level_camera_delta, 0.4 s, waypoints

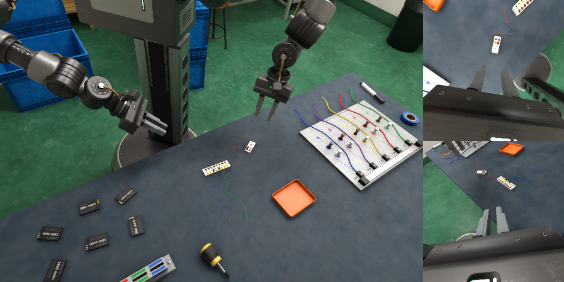R -105 621 559, 82 57 -5, -6 0 -100, 14. L 220 616 641, -13 97 -23, -88 0 48, 34. Camera 1502, 6 76 64, 100 -8 0

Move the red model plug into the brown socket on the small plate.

done
